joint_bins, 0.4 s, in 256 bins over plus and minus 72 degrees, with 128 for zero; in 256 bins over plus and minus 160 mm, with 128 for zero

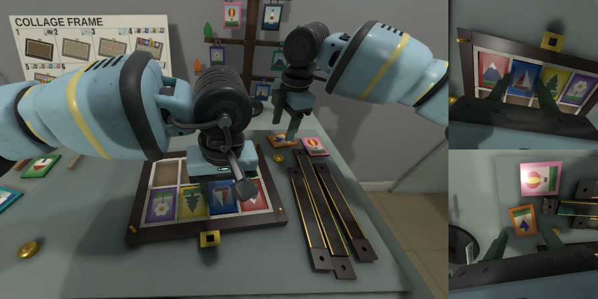R joints 132 33 -86 76 92 -97 125, 634 -218 60, 0 0 -100, -99 -15 0, 66. L joints 134 10 -88 100 -83 92 -89, 454 -28 46, -1 0 -100, -1 100 0, 54. Torso joints 220. Base. Camera 252 -9 371, 71 -8 -70, -11 -99 0

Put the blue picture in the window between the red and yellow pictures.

127 129 128 130 127 129 129 154 128 128 128 128 128 128 128 159 128 128 128 128
